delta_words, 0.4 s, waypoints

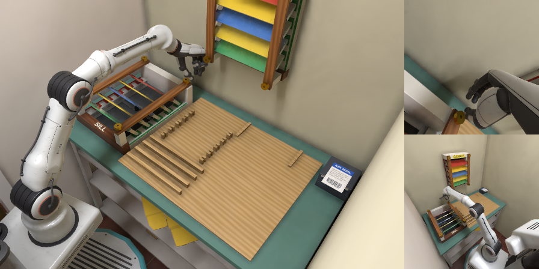R -22 879 1223, 22 97 -5, 63 -10 77, 22, tips 21 49 175, 34 92 178, 9 92 178, -14 57 92, -30 56 83. Base. Camera 1034, 1 72 70, 100 -2 0

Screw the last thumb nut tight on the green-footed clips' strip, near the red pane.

R left 23 down 2 near 24 ccw 1 tipleft 1 open 16t498486502i500503500m500503500r500500501l500500501 B500500500
